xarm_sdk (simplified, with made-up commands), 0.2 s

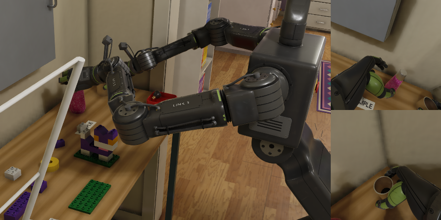R 718 -211 52, 57 42 -71, 59 -81 -1, 79, tips 15 0 124, 23 94 125, 6 93 125, -10 40 66, -22 39 59. L 688 19 156, 49 -64 -59, -80 -60 -1, 68, tips 15 -5 124, 24 -88 125, 6 -89 125, -10 -41 66, -21 -39 59. Base. Camera -83 1178 771, 32 -83 -46, -92 -39 7
right.set_servo_cartesian([718.0, -210.6, 52.4, -179.3, -44.7, 35.5])
right.set_gripper_position(696)
right.move_thumb(15.0, 0.0, 124.2)
right.move_index(23.3, 93.8, 125.1)
right.move_middle(6.4, 93.4, 125.1)
right.move_ring(-10.0, 39.9, 66.2)
right.move_little(-21.6, 39.5, 59.2)
left.set_servo_cartesian([688.0, 19.2, 155.9, -179.5, -53.7, -53.6])
left.set_gripper_position(601)
left.move_thumb(15.3, -5.4, 123.9)
left.move_index(23.5, -87.5, 125.0)
left.move_middle(6.1, -89.1, 124.9)
left.move_ring(-9.7, -40.5, 65.7)
left.move_little(-20.9, -39.4, 59.3)
base.move(0.0, 0.0, 0.0)

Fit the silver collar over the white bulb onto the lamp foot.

right.set_servo_cartesian([718.0, -210.8, 52.2, -179.3, -44.7, 35.4])
right.set_gripper_position(695)
right.move_thumb(14.7, 0.0, 124.2)
right.move_index(23.3, 93.6, 125.1)
right.move_ring(-10.0, 39.8, 66.1)
right.move_little(-21.1, 39.5, 59.1)
left.set_servo_cartesian([701.7, 1.3, 138.6, -179.4, -53.7, -53.6])
left.set_gripper_position(556)
left.move_thumb(15.3, -7.4, 123.9)
left.move_index(23.5, -85.5, 125.0)
left.move_middle(6.1, -87.7, 124.9)
left.move_little(-20.7, -39.4, 59.5)
base.move(0.0, -0.1, 0.0)
